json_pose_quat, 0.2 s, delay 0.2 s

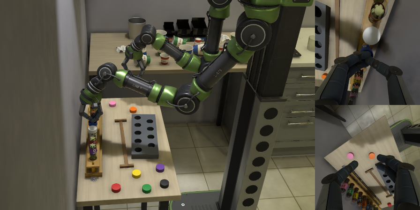R 443 -297 1073, 0 0 -100, -90 44 0, 43, tips 0 -31 146, 12 30 146, -12 30 146. L 654 39 1037, 2 0 -100, 99 17 2, 0, tips 0 3 139, 12 -2 141, -12 -2 141. Base. Camera 591 1386 1984, -14 -83 -54, -99 13 4
{"right": {"position": [0.443, -0.297, 1.073], "rotation": [0.001, 0.527, -0.850, 0.000], "gripper": 0.043, "thumb": [0.000, -0.031, 0.146], "index": [0.012, 0.030, 0.146], "middle": [-0.012, 0.030, 0.146]}, "left": {"position": [0.654, 0.039, 1.037], "rotation": [0.009, 0.646, 0.764, 0.005], "gripper": 0.000, "thumb": [0.000, 0.003, 0.139], "index": [0.012, -0.002, 0.141], "middle": [-0.012, -0.002, 0.141]}, "base": [0.000, 0.000, 0.000]}

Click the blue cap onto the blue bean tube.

{"right": {"position": [0.447, -0.297, 1.072], "rotation": [0.002, 0.527, -0.850, -0.001], "gripper": 0.044, "thumb": [0.000, -0.031, 0.145]}, "left": {"position": [0.630, 0.055, 1.055], "rotation": [0.010, 0.646, 0.763, 0.006], "gripper": 0.038, "thumb": [0.000, 0.031, 0.146], "index": [0.012, -0.030, 0.147], "middle": [-0.012, -0.030, 0.147]}}
